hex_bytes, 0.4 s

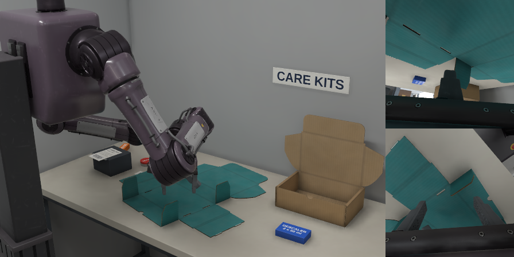R -65 715 1444, -4 99 16, -99 -2 -10, 84. L -7 752 1557, 66 73 -17, 21 4 98, 0. Base. Camera 832, -1 33 94, 100 3 0

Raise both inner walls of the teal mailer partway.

90D8D394C6E29A03AA3C0894786A1B973769A4DFFF800800800
